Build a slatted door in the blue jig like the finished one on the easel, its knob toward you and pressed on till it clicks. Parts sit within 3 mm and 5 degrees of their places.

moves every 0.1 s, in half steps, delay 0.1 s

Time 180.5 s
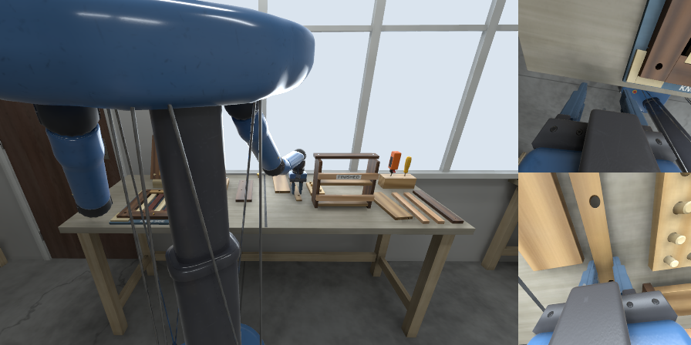C523 R556662554500600500600500504031e517592485 L315648476500600500600500500063e367599416

R480428494500506500500
R454436485500512500500
R425460475498518500500
R401482468498524502500
R388496465500528502500
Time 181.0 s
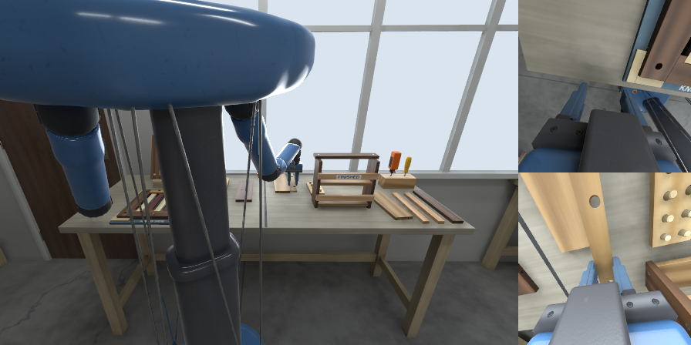C523 R546647551500600500600500495031e511597479 L315648476500600500600500500063e367599416

R384500463500528500500
R384502463498528500500
R384502465498528502500
R386502465500528502500
R384500463500528502500
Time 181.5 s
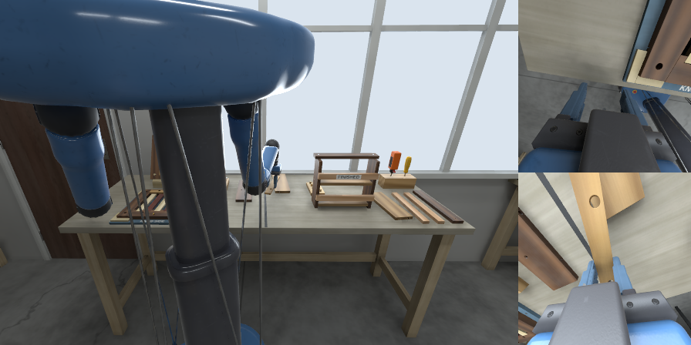C523 R515646541500600500595500470031e497606465 L315648476500600500600500500063e367599416

R384500463500528502500
R384500463500528500500
R384502463498528500500
R384502463498528502500
R384500465500530502500
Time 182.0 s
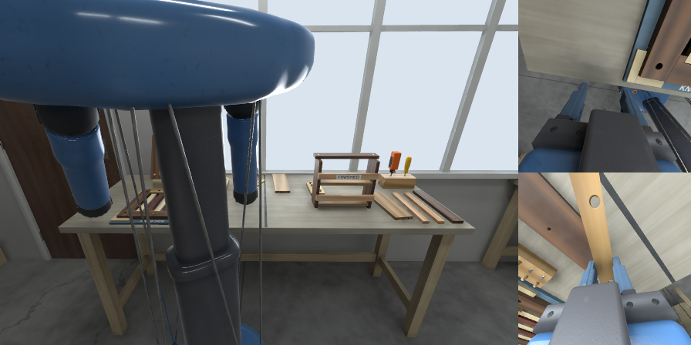C523 R484646530501600500584499446031e488610454 L315648476500600500600500500063e367599416

R384500465500530502500
R384500463500528502500
R384502463498528502500
R384502463498528502500
R384500465500528500500
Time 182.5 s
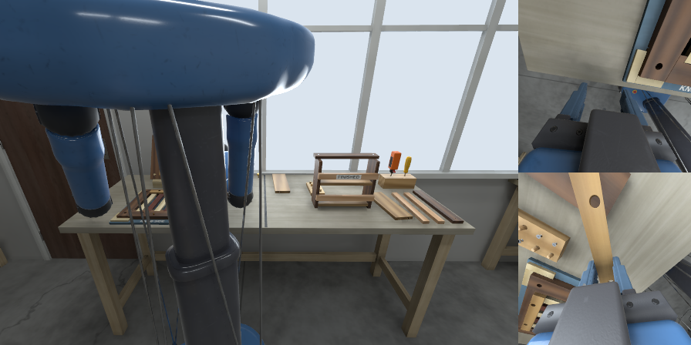C523 R453646520500600500566500425031e483610450 L315648476500600500600500500063e367599416

R382500466500528500500
R382500466500528502500
R384500465500528502500
R384500463500528502500
R382500464500528502500
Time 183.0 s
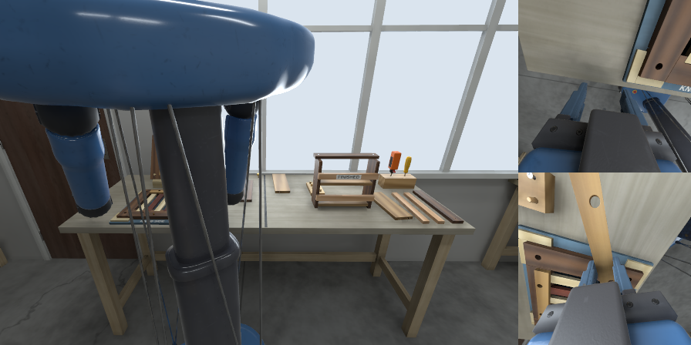C523 R422646510501600500545500411031e474609453 L315648476500600500600500500063e367599416

R382500464498530502500
R382498464498530502500
R382498466500528500500
R384500465500528500500
R389502467500526502500
